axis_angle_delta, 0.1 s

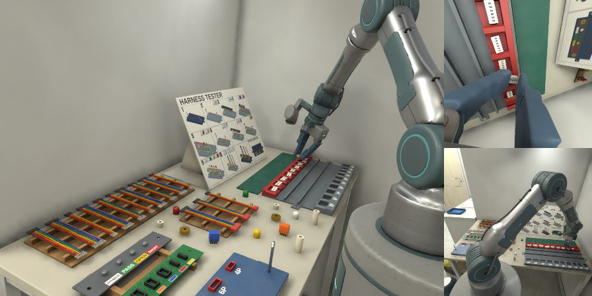R 402 -531 52, 29 -14 -95, 83 -46 32, 15. Base. Camera 165 756 466, 38 -87 -31, -90 -42 8

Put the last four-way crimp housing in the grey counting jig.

position: -0.5 -2.4 -0.2; rotation: -0.02 0.01 -1.00 18.0; gripper: 1.1
base: 0.0 0.0 0.0
